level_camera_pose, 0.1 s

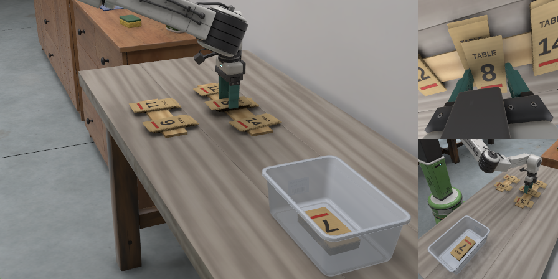R 59 661 1624, 0 100 0, 34 0 -94, 66. Base. Camera 1498, 0 44 90, 100 0 0
R515665656500600500534500406066 B500500500

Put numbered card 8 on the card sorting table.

R510664645500600500535500406064
